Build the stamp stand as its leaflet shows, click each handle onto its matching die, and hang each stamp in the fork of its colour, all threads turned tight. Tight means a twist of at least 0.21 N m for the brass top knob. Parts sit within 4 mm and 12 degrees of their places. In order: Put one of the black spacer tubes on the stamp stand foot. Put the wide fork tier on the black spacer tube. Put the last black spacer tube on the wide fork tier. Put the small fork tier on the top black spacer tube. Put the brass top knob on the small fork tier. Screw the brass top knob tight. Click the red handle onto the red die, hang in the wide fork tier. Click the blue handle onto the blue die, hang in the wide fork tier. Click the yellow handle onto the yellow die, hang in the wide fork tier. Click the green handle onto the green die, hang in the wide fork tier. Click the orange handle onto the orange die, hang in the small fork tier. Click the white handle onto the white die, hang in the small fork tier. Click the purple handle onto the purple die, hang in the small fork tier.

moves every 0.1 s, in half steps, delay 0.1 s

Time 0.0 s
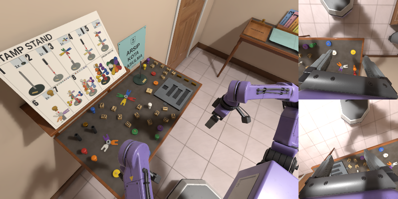C554 R584653336500600500429500430094e666616346 L493666281500600500429500430094e513616199

hold
L500470500
L500426500
L500382500
L503360501e541458529
L502354499e545458538
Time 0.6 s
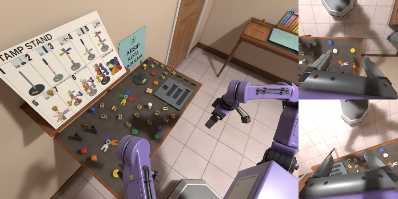C554 R584653336500600500429500430094e666616346 L492654281500600500429500430094e516613201

L502354499e547460548
L500360500e551462556
L500370500e550466563
L501400502e539476554
L501440502
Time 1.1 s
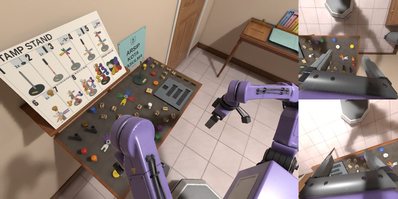C554 R584653336500600500429500430094e666616346 L493626280500600500429500430094e526605210

hold
hold
hold
hold
hold
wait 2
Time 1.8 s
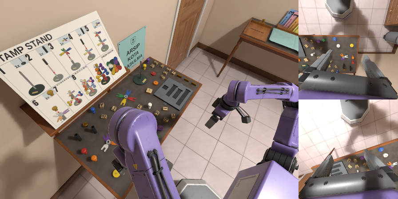C554 R584653336500600500429500430094e666616346 L493621281500600500429500430094e529603215

hold
B506500500
B517500500
B530500500
B541500500
B551500500
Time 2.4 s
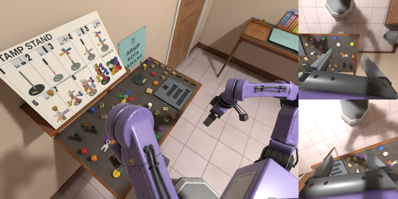C554 R581653339499600500429500430094e662616351 L489620284500600500429500430094e525603219

B559500500
B564500500
B568500500
B569500500
B568500499
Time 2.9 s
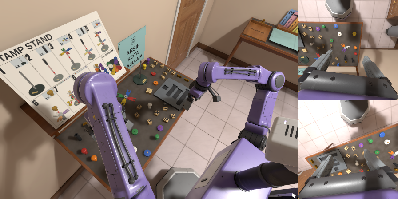C554 R559653361500600500429500430094e640616372 L467621306500600500429500430094e503603241

B564500499
B558500500
B550500500
B540500500
B529500500
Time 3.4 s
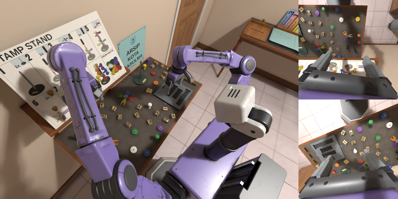C554 R536654385500600500429500430094e618616395 L445621330500600500429500430094e481603263

B516500500
B505500503
B500500514
B499500532
L498500496 B500500549
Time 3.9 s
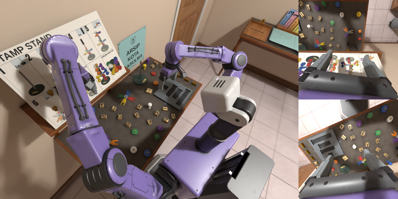C554 R530653390500600500430500429094e611616401 L439621334500600500429500429094e476603268

R493500499 L494502496 B500500562
B500500569
L500498496 B500500571
L503498496 B500500568
B500500560
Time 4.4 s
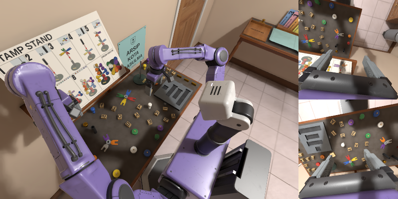C554 R510653378500600500447500416094e587616407 L433621304500600500446500416094e483603248

B500500547
B500500531
L502500504 B500500514
R504500503 L503498505
hold
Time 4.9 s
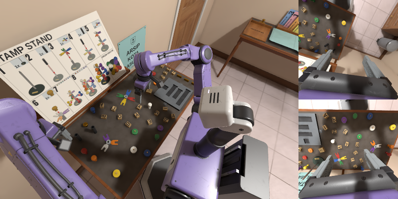C554 R497653368500600500460500408094e569616408 L433621283500600500460500409094e491603235

L500500504
hold
hold
R500500500
hold
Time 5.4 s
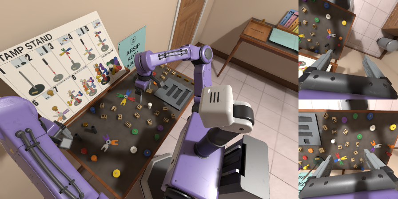C554 R498653368500600500460500409094e570616408 L433621284500600500459500409094e490603236

hold
hold
hold
hold
R472526482506484508460
R442552468512470516460
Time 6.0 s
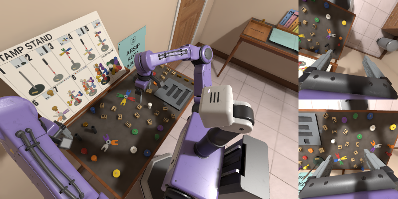C554 R498653369500600500460500409093e570616408 L433621284500600500459500409094e490603236

R417576451517458521466
R407586445517458521500e414524492
R404590442517458521500e408530488
R405592441514460520500e406536485
R406592438512460521500e410540483
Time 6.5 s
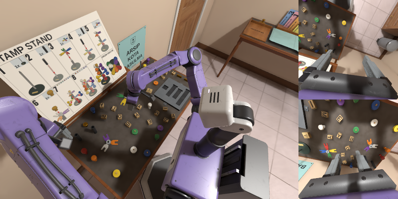C554 R482668359486599509485507401046e557619407 L433621284500600500459500409094e490603236

R407592436508460521500e414546481
R411594434504460522500e419552483
R413596433502460523500e424560485
R416598431499460525500e430568487
R417598429495460527500e435574489
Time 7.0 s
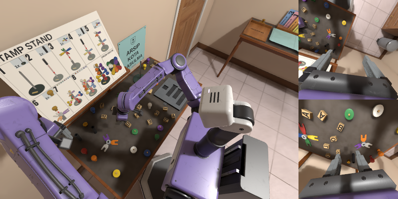C554 R463687347470595508510512401046e539628403 L433621284500600500459500409094e490603236

R418598426491460528500e442580490
R416594427488460530500e447588490
R406586434486460531500e455594493
R394572444483460530500e460594490
R380544466482460527500e465590488
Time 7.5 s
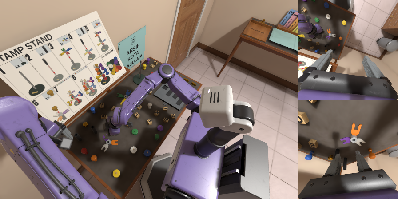C554 R446706332453588492535510407046e527644400 L433621284500600500459500409094e490603236

R370516489480464523500e470582483
R368486512479468517500e474566479
R372470528481472511500e471558467
R380468533480472509500
R397478531480474509500
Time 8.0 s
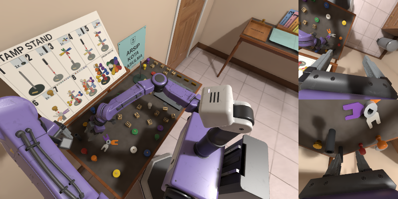C554 R421707332448579469555504417046e520659396 L433621284500600500459500409094e490603236

R429490523485480510500
hold
hold
hold
hold
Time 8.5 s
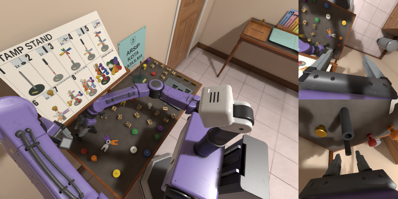C554 R410705335448574457564500423046e516666390 L433621284500600500459500409094e490603236

hold
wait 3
R492522493
R484542485
R477552480
R475544481
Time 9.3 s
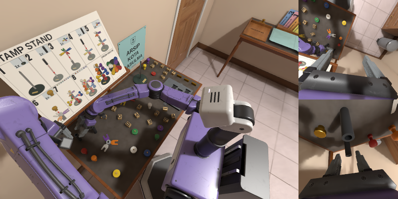C554 R409708334448574457564500423046e515667388 L433621284500600500459500409094e490603236

R484528485
R492514493
hold
hold
R500500500
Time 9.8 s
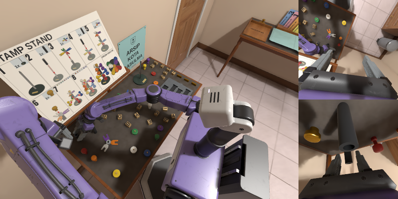C554 R405714332448574457564500423046e513670383 L433621284500600500459500409094e490603236

hold
R500500500500500500460
R500500500500500500460
R500500500500500500469
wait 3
R504468509500506500500e508486516
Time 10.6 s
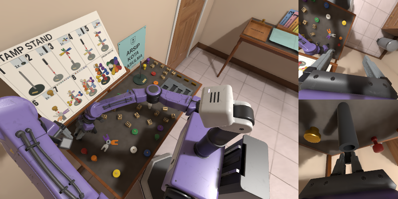C554 R405714332448574457564500423021e513670383 L433621284500600500459500409094e490603236

R513440523499514503500e516472539
R531430556497524508500e541464582
R552446586493530514500e567468617
R568468609489532519500e591476630
R575482619484532519500e607486626
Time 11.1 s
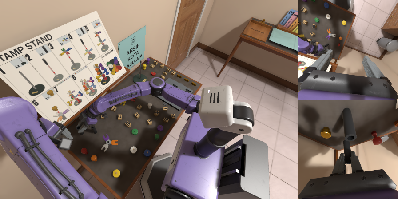C554 R410704341439571464553502415021e518665393 L433621284500600500459500409094e490603236

R577488620484532517500e611496611
R579490620483532515500e615504598
R579488620484530512500e617506584
R580488621483530510500e618506570
R580486621482532504500e617504559
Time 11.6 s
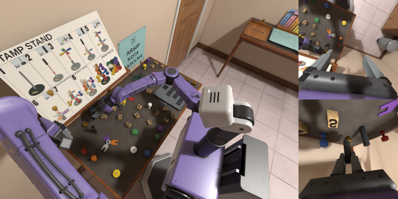C554 R426701365424559472533497406021e540664416 L433621284500600500459500409094e490603236

R580484621482532500500
R582482620481534493500
R582480620481534489500
R584478620481536484500
R584474620482536480500
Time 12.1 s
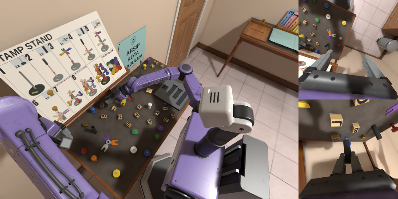C554 R442698389420558482510484402021e563663426 L433621284500600500459500409094e490603236

R582468620484536476500e581490508
R581460619484538472500
R578452618488540470500
R576442617492542469500
R569430613497544466500
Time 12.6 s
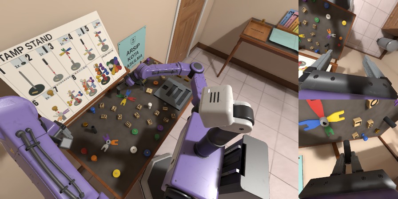C554 R459690413428569496481474405021e580660427 L433621284500600500459500409094e490603236

R565420609502544466500
R558408603506546466500
R554400598510548466500e464458495
R551394598513550467500
R552396595514550469500
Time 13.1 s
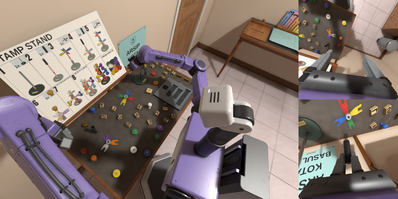C554 R471674434447583517447484416021e581654427 L433621284500600500459500409094e490603236

R556408593512548474500
R556424584509544478500
R542450560507532486500
hold
R508490512
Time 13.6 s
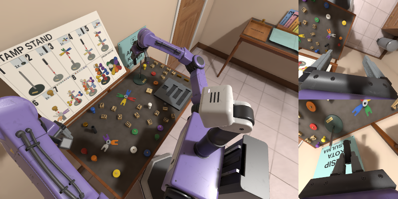C554 R481658450468588535424499435021e575645425 L433621284500600500459500409094e490603236

hold
hold
hold
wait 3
R517500523511500508500
R537500545520500515500
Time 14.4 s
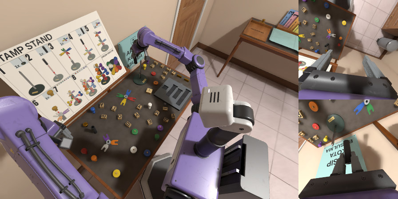C554 R482658451470588536423500436021e574644424 L433621284500600500459500409094e490603236

R555500565528500522500
R561502566529500524500
R546518551523500520500
R528536531515500513500
R511546515
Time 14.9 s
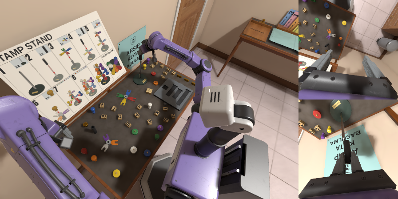C554 R491659462458576550423500436021e588652426 L433621284500600500459500409094e490603236

R504544505
R501530502
hold
hold
hold
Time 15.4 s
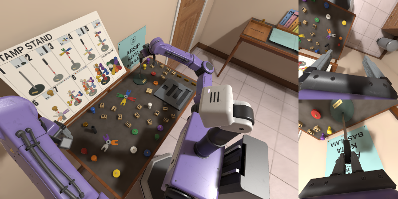C554 R492666463457574552423500436021e593656426 L433621284500600500459500409094e490603236

R502530499
R502560499
R502588499
R502598499
R502600499
R502602499
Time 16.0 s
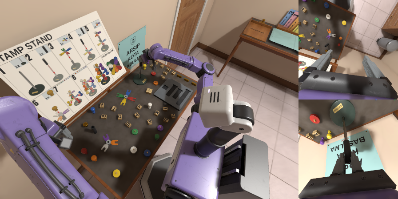C554 R492677463457574552423500436021e596659425 L433621284500600500459500409094e490603236

R501602497
R502602499
R502596499
R502590499
R502576499
